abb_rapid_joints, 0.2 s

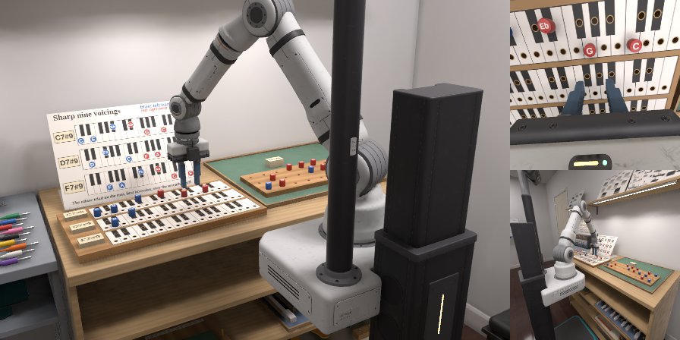R joints -26 30 106 0 43 24, 524 225 84, -1 0 -100, 2 -100 0, 31. Torso joints 495. Base. Camera -757 701 586, 83 -45 -33, -48 -88 -2
MoveAbsJ [-25.8,30.4,106.4,0.4,43.4,24.2], vmax, fine, tool0;
g_MoveTo 31.3;
Set_torso [494.7];
Set_base [0.0,0.0,0.0];

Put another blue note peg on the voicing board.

MoveAbsJ [-20.0,28.5,109.7,0.1,42.3,19.1], vmax, fine, tool0;
Set_base [0.0,-0.1,0.0];
